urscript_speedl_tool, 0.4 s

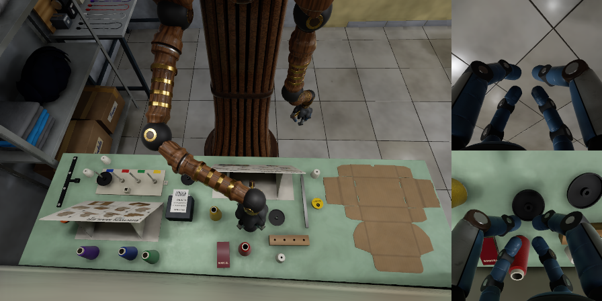R 55 1084 227, 0 100 1, 67 0 -74, 31, tips 0 -25 179, 25 0 179, 0 25 179, -25 0 179. L 488 1550 1059, 0 100 0, -100 0 6, 30, tips 0 24 178, 25 0 179, 0 -25 179, -25 0 179. Base. Camera 1975, -4 89 46, 100 5 0

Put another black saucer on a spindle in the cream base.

speedl(in_tool([0.003, 0.009, 0.174, 0.00, 0.00, 0.00]), a=5) # right
rq_move(213) # right
set_thumb([0.000, 0.000, 0.000]) # right
set_index([0.000, 0.000, 0.000]) # right
set_middle([0.000, 0.000, 0.000]) # right
set_ring([0.000, 0.000, 0.000]) # right
speedl(in_tool([0.000, 0.000, 0.000, 0.00, 0.00, 0.00]), a=5) # left
rq_move(216) # left
set_thumb([0.000, 0.000, 0.000]) # left
set_index([0.000, 0.000, 0.000]) # left
set_middle([0.000, 0.000, 0.000]) # left
set_ring([0.000, 0.000, 0.000]) # left
set_base([0.000, 0.000, 0.000])
